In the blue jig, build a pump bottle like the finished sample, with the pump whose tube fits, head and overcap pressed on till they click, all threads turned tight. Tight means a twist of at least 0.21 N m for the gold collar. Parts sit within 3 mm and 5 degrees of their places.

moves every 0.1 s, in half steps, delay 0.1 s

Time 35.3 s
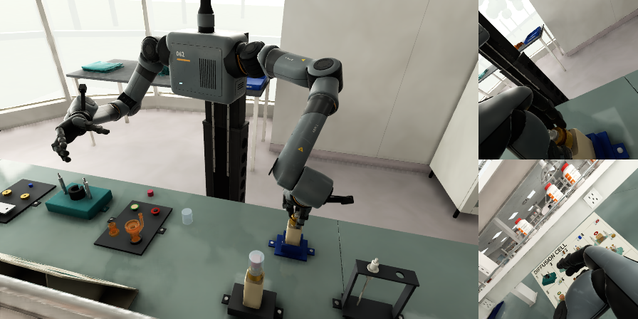C532 R394589419580513441440505420096t517487622i529606624m506607625r482607621e376612550 L544635391501600501506501400025t516476624i525436625m506434624r486457556e561549441

L500504503500498500500t500501500i500498500m500498500
L498504501500484500500t500501500i500498500m500498500
L500500500500464500500t500503500i500495500m500496500r500500501
L500500500502438499500t501508500i501490500m500491500r500501505
L500498503500416497500i501489500m500490500r500503506
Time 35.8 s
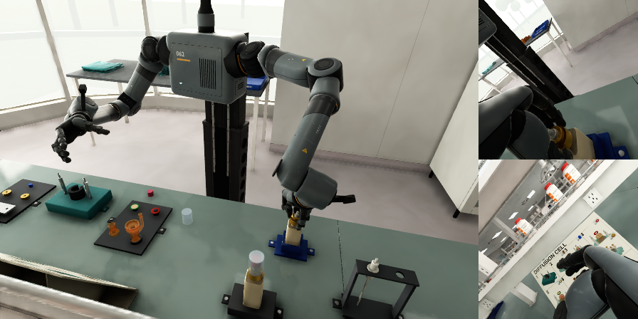C532 R394589418580513441440505420096t517487622i529606624m506607625r482607621e376612550 L544635391500600501525501403033t516480624i526431625m506430625r486457556e562549442

L500498503499406498500t501504500r500502507
L501498502499404498500r500501506
L498498501499404498500
L498498501499402498500
L498498501500402500500
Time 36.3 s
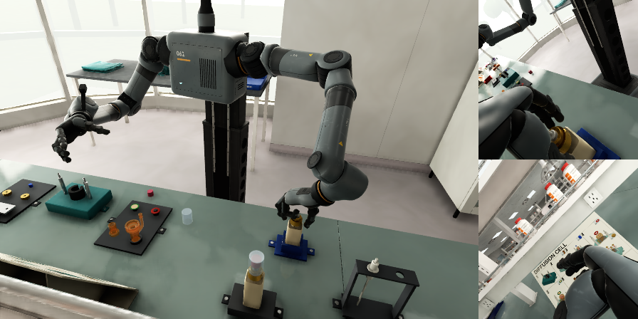C532 R394589418580513441440505420096t517487622i529606624m506607625r482607621e376612550 L544635391501600502590500457048t517486624i526421625m506421625r487459566e572543453

L498498501500402500500
L498500501499402498500r500501501
L500500503498404497500
L498498504499420498500
L498498501499440498500
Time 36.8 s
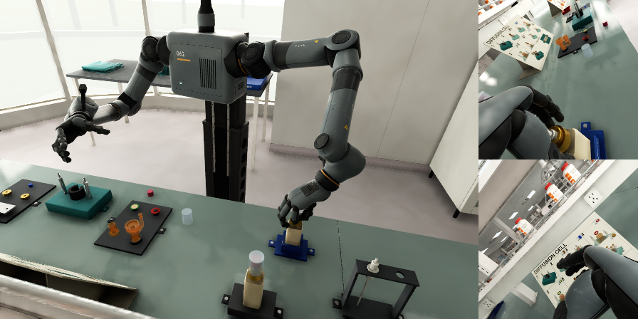C532 R394589418580513441440505420096t517487622i529606624m506607625r482607621e376612550 L544635391501600502590498544048t517486624i526421625m506421625r487460567e578531466

L499500498499450498500
L500502500499454498500e504486525
L500500500497464500500
L496498501498476501500
L500498500500482500500
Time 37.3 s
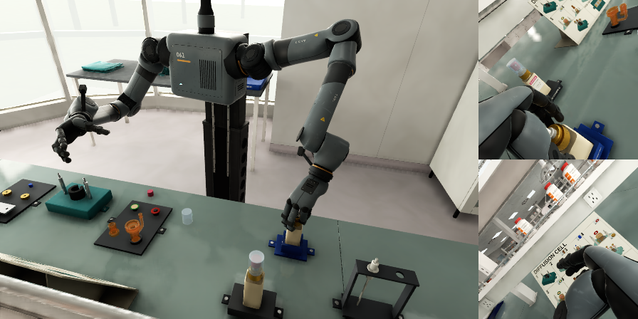C532 R394589418580513441440505420096t517487622i529606624m506607625r482607621e376613550 L544635391501600502565498576048t517486624i526421625m506421625r487460567e579527471

L500500500499484498500
L502500499499486498500
L503498498498486501500
L499498498498486501500
L498500501500486500500
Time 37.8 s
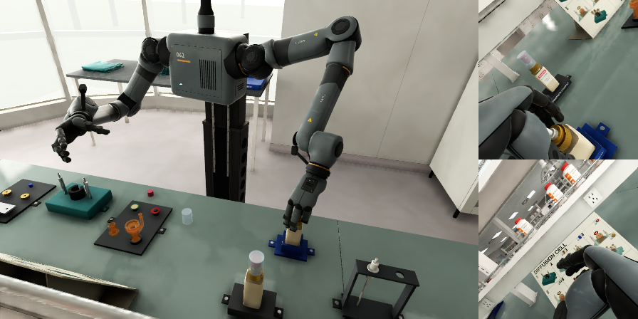C532 R394589418580513441440505420096t517487622i529606624m506607625r482607621e376613550 L544635391501600502554498584048t517486624i526421625m506421625r487460567e579526472

L497500502500484500500
L498500501500484500500
L498500501498486501500
L500500500498486501500
L499500498500486500500
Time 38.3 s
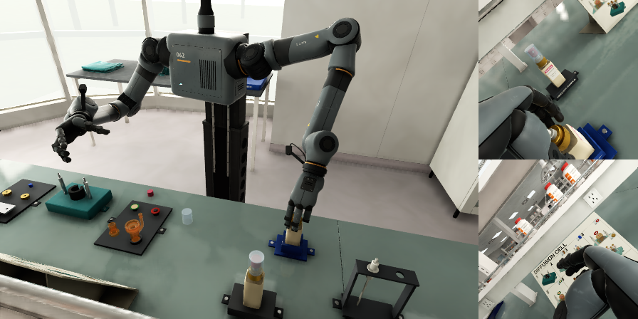C532 R394589418580513441440505420096t517487622i529606624m506607625r482607621e376613550 L543635391500600502542498591048t517486624i526421625m506421625r487460567e580528474

L500500500499470498500
L500500500499438498500
L498498497499412498500
L499498498500404497500
L500498500500404497500
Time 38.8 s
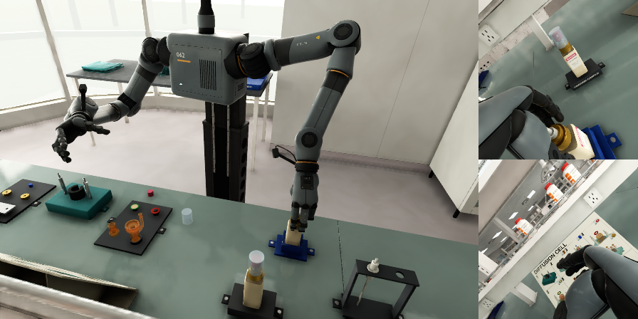C532 R394589419580513441440505420096t517487622i529606624m506607625r482607621e376613550 L543635391500600501491499600048t517486624i526421625m506421625r487460567e580530472

L500500500500404497500
L500502500502402496500
L501502502502402496500e468522433
L500500503502404496500
L498498501502404496500
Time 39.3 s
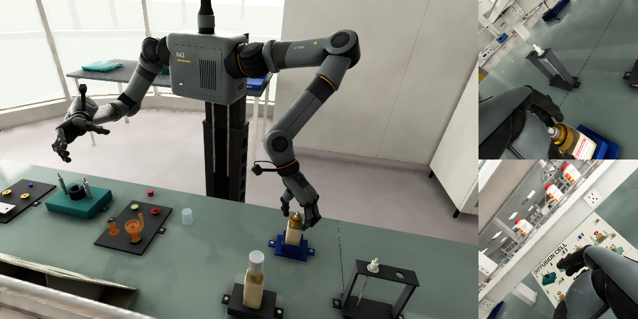C532 R394589418580513441440505420096t517487622i529606624m506607625r482607621e376613550 L544635391499600500416499554048t517486624i526421625m506421625r487460567e574535457

L500502503504412495500
L498500501502430496500
L497500502503454498500
L500500503503478500500
L500502503
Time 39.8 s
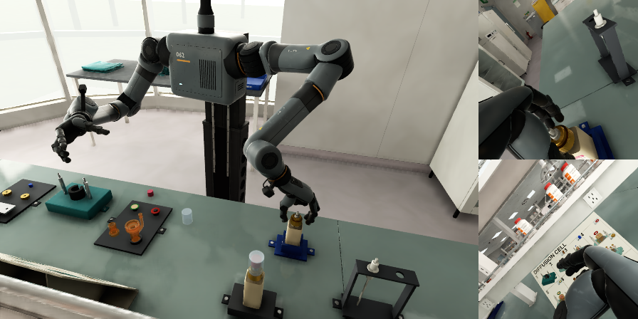C532 R394589418580513441440505420096t517487622i529606624m506607625r482607621e376613550 L543635391501600501400501495048t517486624i526421625m506421625r487460567e567539448

hold
L498500501
hold
hold
Le505512504
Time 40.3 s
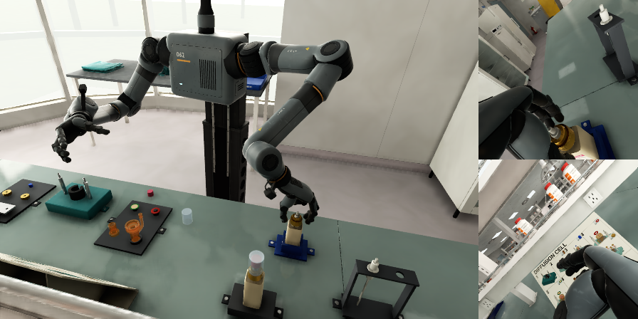C532 R394589418580513441440505420096t517487622i529606624m506607625r482607621e376613550 L543635391500600502400500494048t517486624i526421625m506421625r487460567e567539448

L500500500e511522507
Lt500499500i500501500m500501500e511522507
L500500497t500495500i499505500m500505500
L499498496
L499498496497500500500t500495500i499506500m500505500
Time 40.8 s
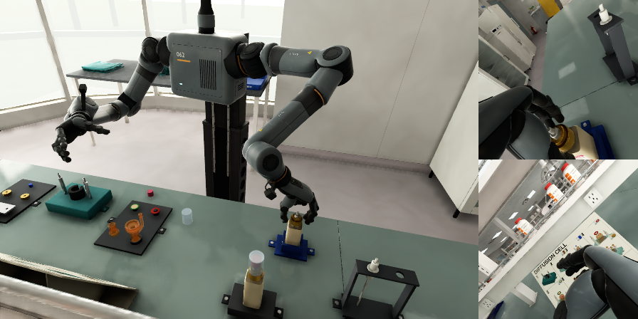C532 R394589418580513441440505420096t517487622i529606624m506607625r482607621e376613550 L543635390500600502400500494041t517482624i526425625m506425625r487460567e569543449

Lt500496500i499506500m500505500
L500500500500500500500t500496500i499506500m500505500
Lt500496500i499506500m500505500
Lt500495500i499506500m500505500
Lt500495500i499507500m500505500
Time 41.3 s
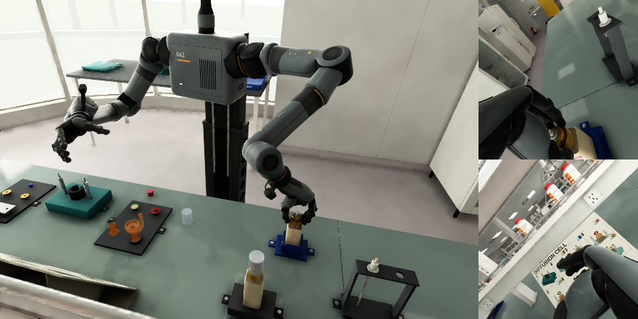C532 R394589418580513441440505420096t517487622i529606624m506607625r482607621e376613550 L543635390500600501400500494028t517477624i525433625m506432625r487460567e569543449

L498500501500512500500t500499499i500502499m500501499
L498500501500532500500t501484496i499508497m500506497r500499498
L501502502501558502500t503471491i499514495m500512495r500500497
L501502502500580503500t504464486i498519493m500516493r500500497
L500500503500592503500r500500497
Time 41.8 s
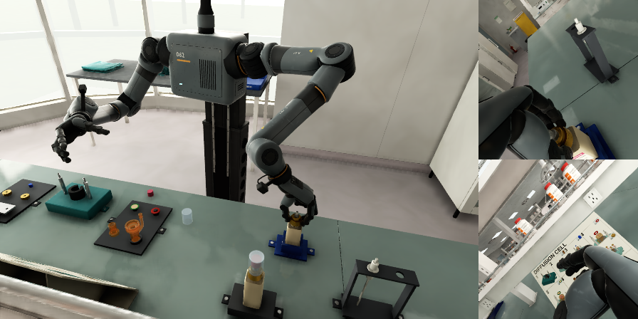C532 R394589418580513441440505420096t517487622i529606624m506607625r482607621e376613550 L543635390501600501406500533024t517475623i525434625m506434624r487460564e573540454

L498500504500598503500t503465486i498520493m500517493r500500497
L498500504500598503500r500500497
L497502502500598503500r500500497
L497502502501598504500
L500502503501598504500t505466486r500499497
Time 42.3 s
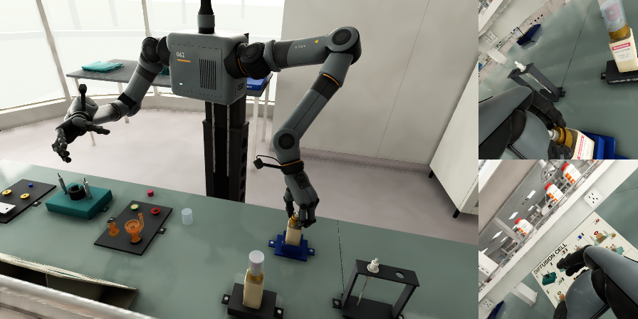C532 R394589418580513441440505420096t517487622i529606624m506607625r482607621e376613550 L543635390501600501468500595024t516474623i525435625m506433624r487460560e579531469

L501502504501598504500
L501502504501598504500
L500502503501596504500r500499499
L501502502501594504500
L501502502501594504500
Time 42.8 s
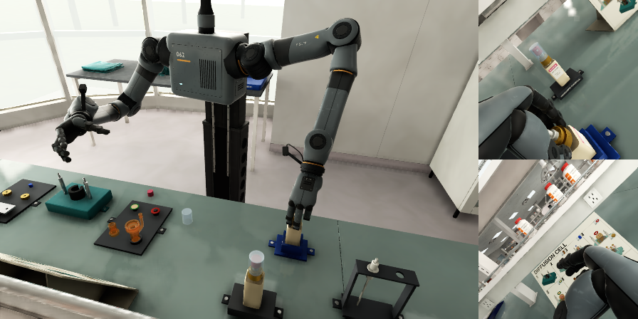C532 R394589419580513441440505420096t517487622i529606624m506607625r482607621e376613550 L543635391501600500554499584024t516474623i525435625m506433624r487458557e580528472

L501502502502596503500
L501502502502596503500
L503502500502596503500
L500502500501598502500
L500502500501598502500
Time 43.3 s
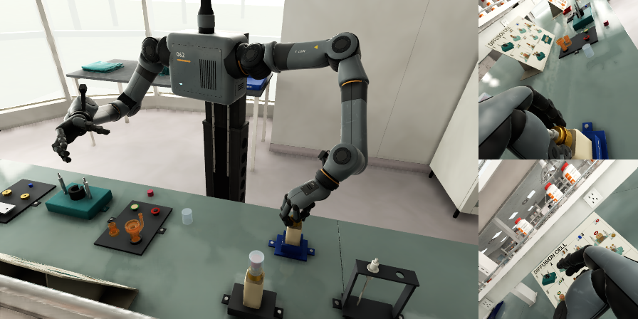C532 R394589418580513441440505420096t517487622i529606624m506607625r482607621e376613550 L543635391501600500599499510024t516474623i525435625m506433624r487458557e578539461

L501502502501598502500
L500502500501598502500
L500502500503596500500
L499502498503598500500t506466486r500499499
L497504500503598500500
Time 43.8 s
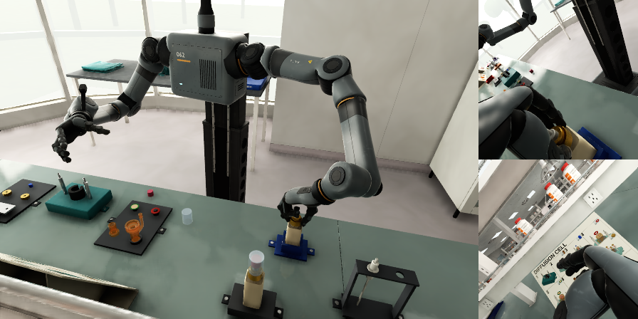C532 R394589418580513441440505420096t517487622i529606624m506607625r482607621e376613550 L544635391500600500570500428024t516474623i525435625m506433624r487458557e568551447

L497502500503598500500
L498502501503586500500
L498502501502568499500
L498502501502544499500
hold
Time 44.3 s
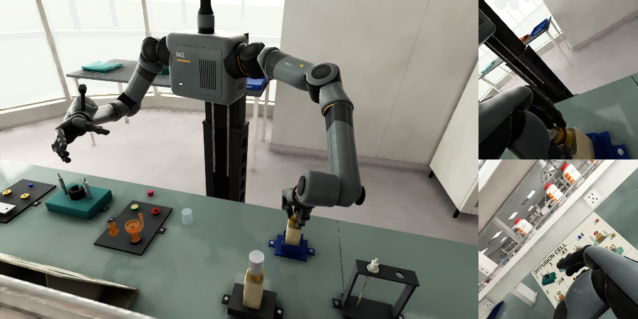C532 R394589418580513441440505420096t517487622i529606624m506607625r482607621e376613550 L544635391501600500508500400024t517474623i525435625m506434624r486457556e560553441

hold
L500502503500500500500
hold
hold
Lt502482495i499510497m500508497
L498500501t500499500i500501500m500501500
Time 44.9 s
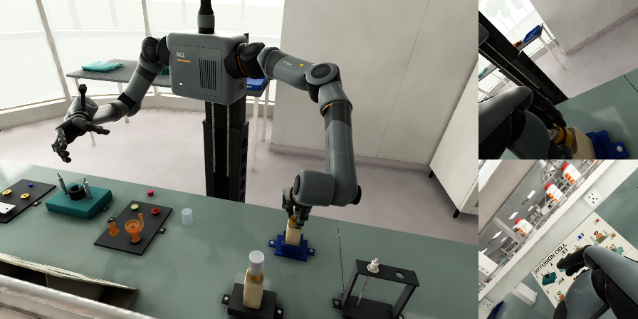C532 R394589418580513441440505420096t517487622i529606624m506607625r482607621e376613550 L544635391501600500506500400025t517475623i525435625m506434624r486457556e560553441

Lt500501500i500499500m500499500
L500500500501496502500t500501500i500498500m500498500
L500502500500480500500t500501500i500498500m500498500
L500500500500458500500t500501500i500497500m500497500
L498500501500432500500t500507500i501491500m500492500r500501504
L500500500499412498500t500508500i501490500m500491500r500503506
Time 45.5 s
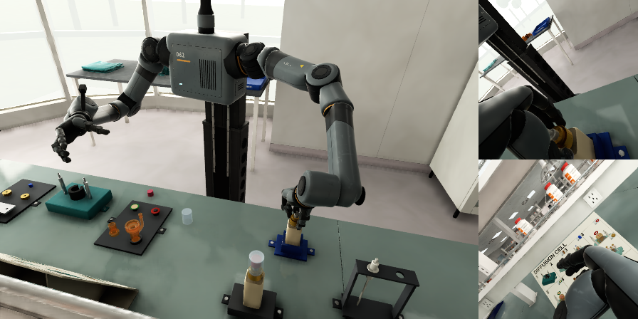C532 R394589418580513441440505420096t517487622i529606624m506607625r482607621e376613550 L543635391500600501528501404031t517479623i526431625m506430624r486457556e563554443

L501500502500402497500t500506500i501492500r500503507e540482535
L501498502500400500500m500496500r500501505
L498498501498400501500r500500504
L498498501500400500500r500500503
L497496500499400498500
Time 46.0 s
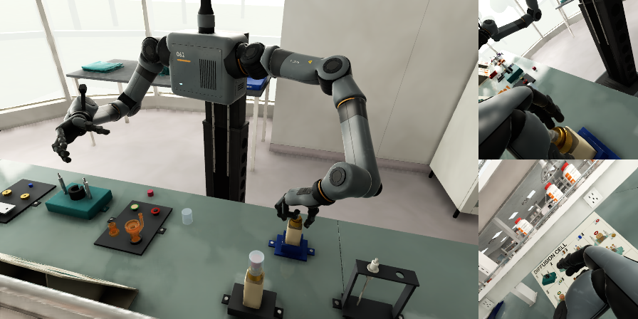C532 R394589418580513441440505420096t517487622i529606624m506607625r482607621e376613550 L543636391501600501593500463047t517485623i526422625m506421624r487460565e574546455

L497498500497400500500
L500498500497400500500
L500498500499400498500
L500498500499400498500
L498500501499400498500
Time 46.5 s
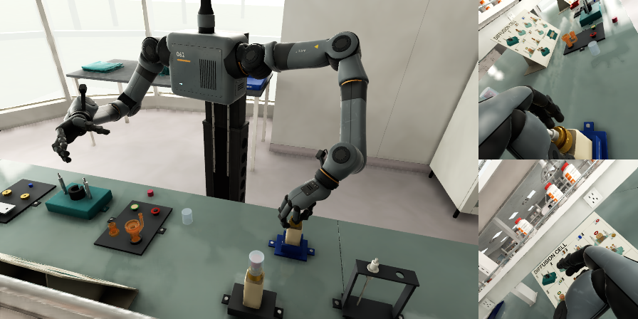C532 R394589419580513441440505420096t517487622i529606624m506607625r482607621e376613550 L543635391501600501586499552048t517486623i526422625m506421624r487460566e579532468

L500500500499400498500
L500500500500400497500
L500500500500400497500
L498496497498400497500
L499498498499402496500
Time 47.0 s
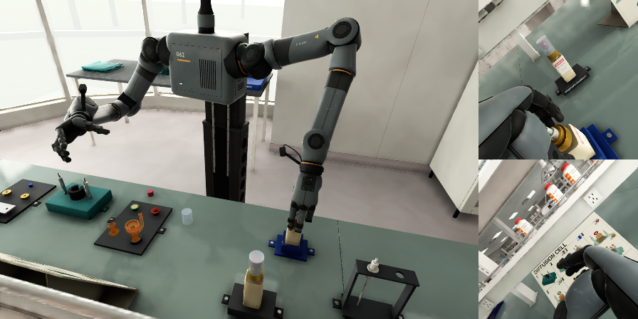C532 R394589419580513441440505420096t517487622i529606624m506607625r482607621e376613550 L543635391499600502509499600048t517486623i526422625m506421624r487460566e580528472

L499498498499402496500
L499500498499400496500
L499500498499400496500
L498500501502402496500
L499498498502406496500e468536439
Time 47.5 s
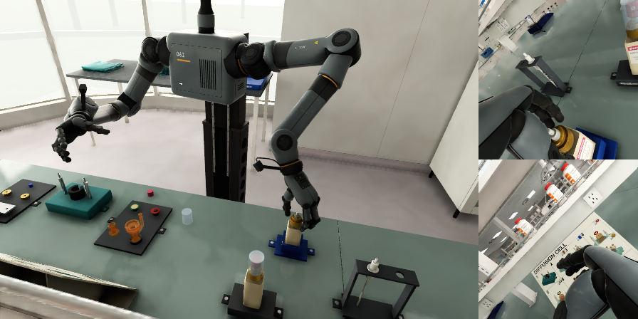C532 R394589418580513441440505420096t517487622i529606624m506607625r482607621e376613550 L544635390499600500426499567048t517486623i526422625m506421624r487460566e577537461

L499496498502422496500
L496494498499444496500
L498498501500470497500
L500500500502490499500
hold
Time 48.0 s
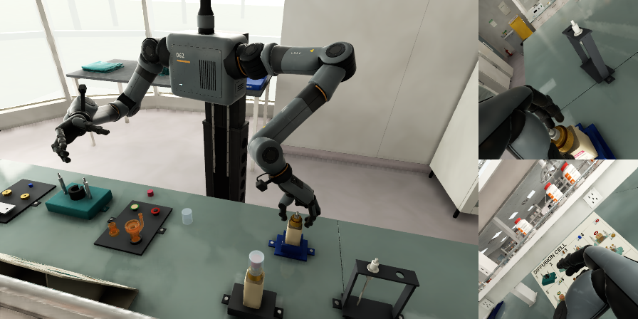C532 R394589418580513441440505420096t517487622i529606624m506607625r482607621e376613550 L543635390500600501402500520048t517486623i526422625m506421624r487460566e572541453

hold
L499498498499500498500t500497500i500503500m500503500
L498496497498500497500t500495500i499505500m500505500
Lt500495500i499505500
Lt500496500i499506500m500505500
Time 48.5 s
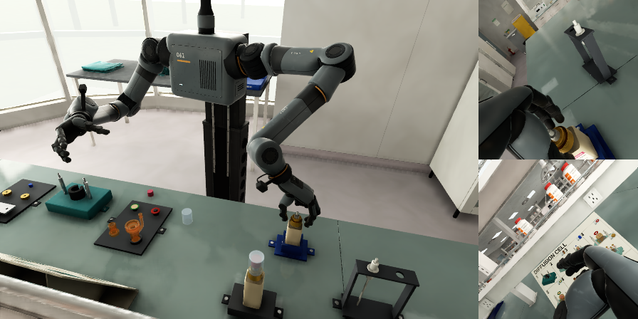C532 R394589418580513441440505420096t517487622i529606624m506607625r482607621e376613550 L543634390501600500402501520041t517483623i526425625m506425624r487460566e571542452

Lt500496500i499506500m500505500
Lt500496500i499506500m500505500
Lt500496500i499506500m500505500
L500500500498504501500t500496500i499506500m500505500
L500500500498520501500t500499500i500502499m500505500
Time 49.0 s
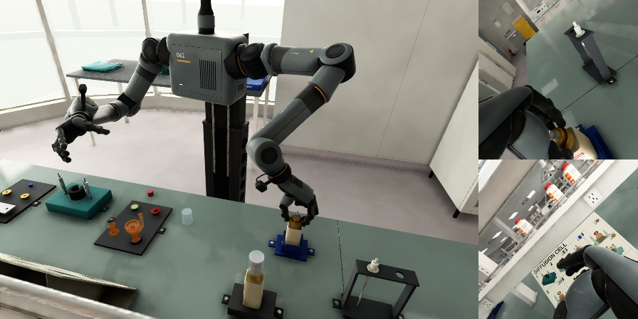C532 R394589418580513441440505420096t517487622i529606624m506607625r482607621e376613550 L543634389501600500402501520028t517477624i525433625m506432625r487460566e572541453

L500500503501540502500t501494499i500504499m500502499
L500502503501564502500t502479495i499510497m500507497r500499498
L498502501500582500500t502473492i499513496m500510496r500500497
L500502503501590502500t502472490i499515495m500512495
L500502503501594502500t502470489i499517494m500514494r500500497
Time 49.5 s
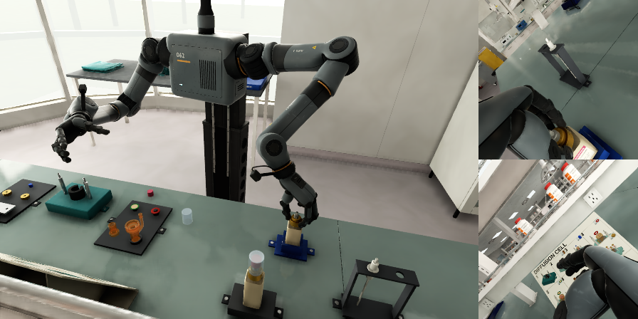C532 R394589419580513441440505420096t517487622i529606624m506607625r482607621e376613550 L543634390502600500426501567024t517475623i525435625m506433624r487460564e577535463

L500502503500594503500t503468487i498519493m500515493r500500497
L498502501500594503500r500500497
L498502501500594503500r500500497
L501502502501594502500
L501502502501592502500r500499497
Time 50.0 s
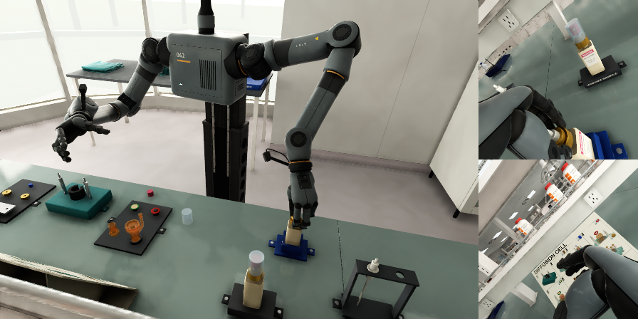C532 R394589419580513441440505420096t517487622i529606624m506607625r482607621e376613550 L543635390502600499504501600023t517474623i525435625m506434624r487460560e580528473

L501502502502592503500
L501502502502594503500
L502502499501594502500m500515494r500499499
L500502497501594502500
L502504499501594502500
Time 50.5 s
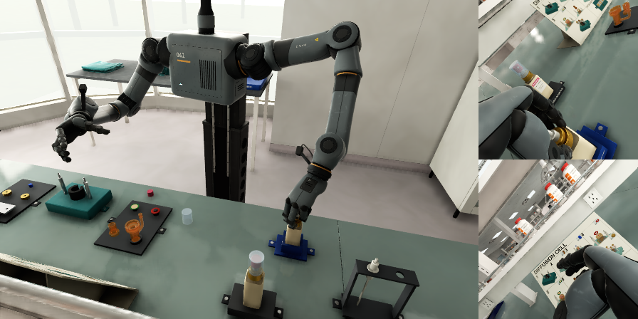C532 R394589419580513441440505420096t517487622i529606624m506607625r482607621e376613550 L543635391502600499579499561023t517474623i525435625m506434624r487458557e579532468

L500504500503594500500
L500504500503594500500e477548442
L500504497503594500500
L500504497503594500500
L499504498503594500500
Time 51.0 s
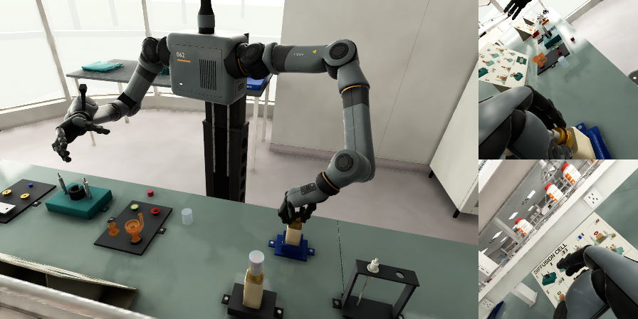C532 R394589419580513441440505420096t517487622i529606624m506607625r482607621e376613550 L544635391501600499598499478023t517474623i525435625m506434624r487458557e574544454

L498504497503594500500
L498504497502594499500e449526448
L499504498502590499500
L499504498502576499500
L500504500502556499500t496467487m500512495r500499499
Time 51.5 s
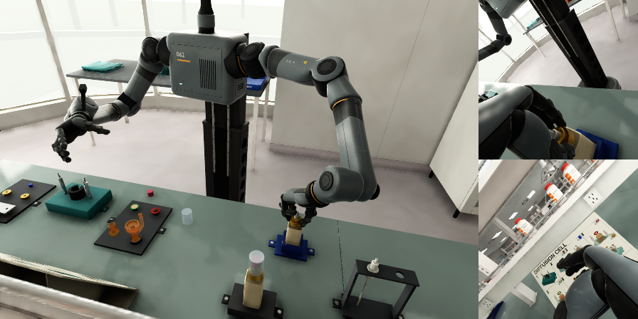C532 R394589418580513441440505420096t517487622i529606624m506607625r482607621e376613550 L543635391501600499549499413023t523474623i525435625m506436623r487458557e563550443

L500504500502532499500
Lt493468488
hold
Lt492469488
Lt497477493i499513496m500510496
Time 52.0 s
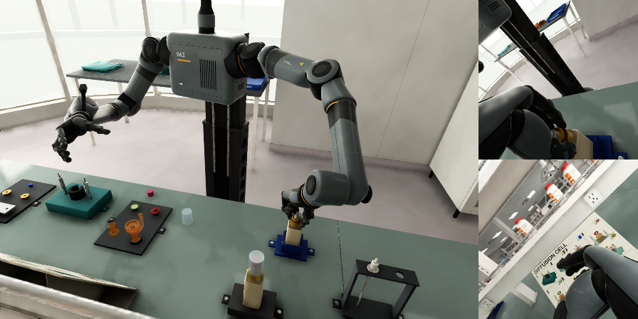C532 R394589419580513441440505420096t517487622i529606624m506607625r482607621e376613550 L544635391501600500533500405021t524473623i525436624m506435624r486457556e561551441

L496502498t497492498i500505499m500504499
Lt500501500i500499500m500499500
Lt500501500i500499500
Lt499502500i500498500m500498500
Lt499502500i500498500m500498500
L499498498t498505500i501493500m500494500r500501502
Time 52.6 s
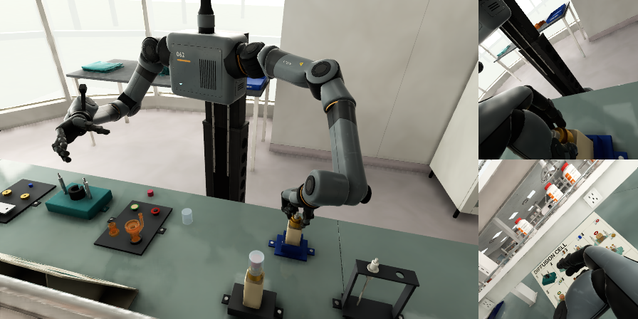C532 R394589418580513441440505420096t517487622i529606624m506607625r482607621e376613550 L544635391501600500532500405027t525476623i525433625m506433624r486457556e561551441

L500478500t495511500i501488500m500488500r500501505
L497458502t494510501r500501505
L488446507498498501500t495506501m500493501r500501505
L473446514500494503500r500501505
L447468529498488504500t498499500r500501505
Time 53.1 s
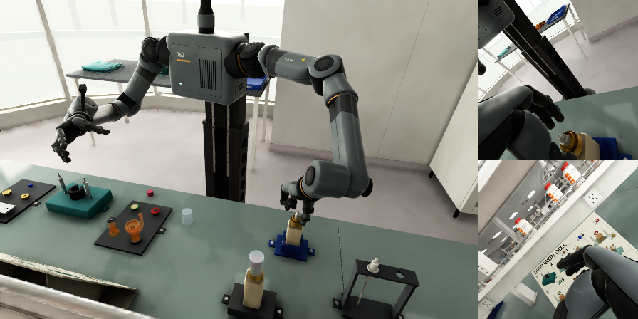C532 R394589418580513441440505420096t517487622i529606624m506607625r482607621e376613550 L542627392501600499533499405049t518487624i526421625m506421624r487459562e564545444

L419496543496484505500
L408510551496482505500
L405512551495482506500
L407514552496482508500
L407514552496482508500e506492508
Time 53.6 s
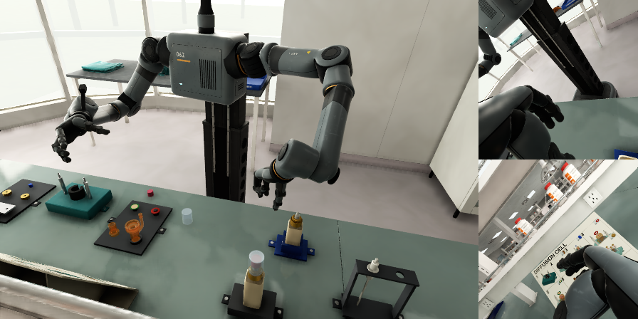C532 R394589418580513441440505420096t517487622i529606624m506607625r482607621e376613550 L519626403497600495546497411049t517486624i526421625m506420625r487459566e569542449

L407514552496482508500e500490503
L405512551495482506500e500500500
L405514551495482506500e496504495
L407514552496482508500e494506492
L407514552496482508500
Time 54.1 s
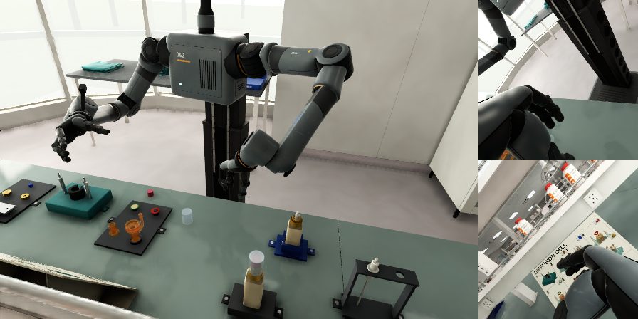C532 R394589418580513441440505420096t517487622i529606624m506607625r482607621e376613550 L494630417493599490560496420049t517486624i526421625m506420625r487459566e568542448

L405514551495482506500
L405514551495482506500
L405514551493482508500
L407514552493482508500
L407512552495482506500
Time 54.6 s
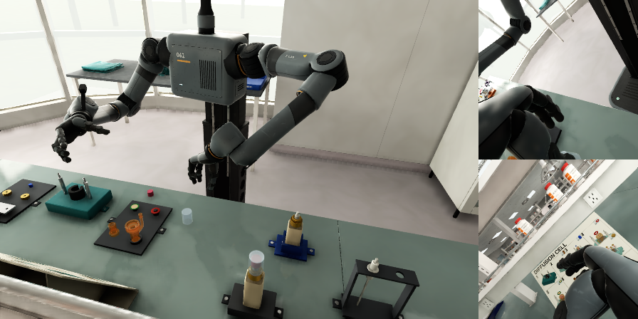C532 R394589418580513441440505420096t517487622i529606624m506607625r482607621e376613550 L468634430490598483573496432049t517486624i526421625m506420625r487459566e561546441

L405514551495482506500
L405514551495482506500e423502453
L405514551495482506500e405482450
L410514550495482506500e385466453
L419514545494484505500e391474464
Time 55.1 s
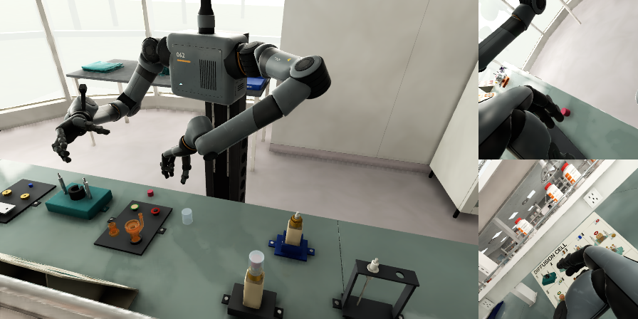C532 R394589418580513441440505420096t517487622i529606624m506607625r482607621e376613550 L443637443488596477584498446049t517486624i526421625m506420625r487459566e538544429

L431514541495488504500e414510478
Re499498498 L435518538496488505500e445556487
L437536534495486504500e473620501
L444548526495486504500e496656518
L466548511497490502500e507624525
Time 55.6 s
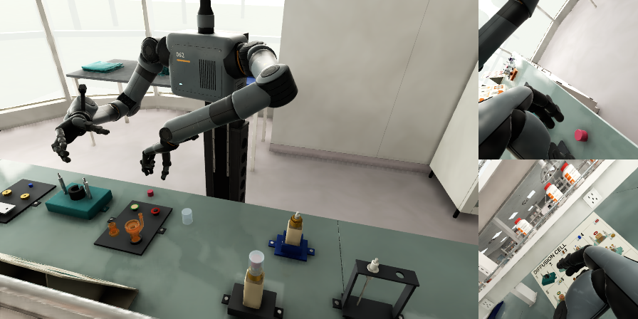C532 R394589419580513441440505420096t517487622i529606624m506607625r482607621e376613550 L424644454487595472590499456049t517486624i526421625m506420625r487459566e525565427

L487538500e508568519
L498520497e506530511
L500506500498500501500e504512505
hold
hold
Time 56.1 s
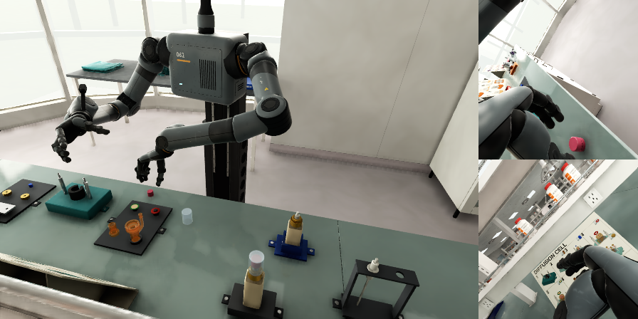C532 R394589418580513441440505420096t517487622i529606624m506607625r482607621e376613550 L421651454487594470591499459049t517486624i526421625m506420625r487459566e526574430

L496510495501498502500t500496500i500504500m500504500e503518508
L494524492501496502500t500495500i500505500m500505500e507536515
L493536491t500495500i500505500m500505500e506546521
L495540491i500502500m500502500e504546522
L496536495t501488498i500506499m500506498r500500498e505538519
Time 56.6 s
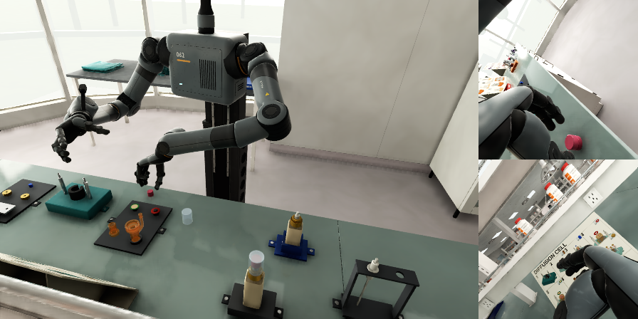C532 R394589418580513441440505420096t517487622i529606624m506607625r482607621e376613550 L420657453487595470592500461039t517481624i526426625m506425625r487459566e527583434

L498526497t500498500i500502500m500502500r500500501e504528515
L499514498t500492498i500505499m500505499r500500499
Lt499505501i500498501m500498501r500500501
Li500498500
hold
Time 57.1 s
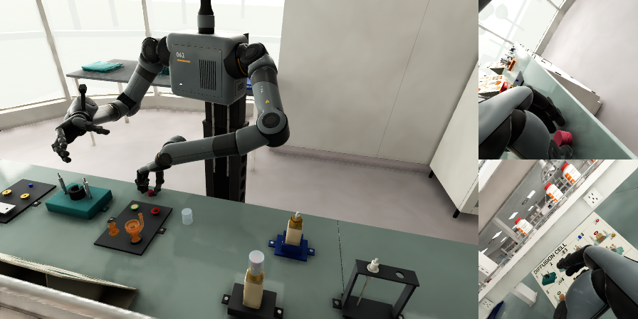C532 R394589418580513441440505420096t517487622i529606624m506607625r482607621e376613550 L419662452487595470592500461031t517476623i526429625m506429624r487459566e527587436

Lt500497500i500504500m500503500
Lt500494500m500505500
L502502499502498499500t500494500i500505500m500505500e506512508
Lt500495500i499506500m500505500
L500502500t500496500m500505500
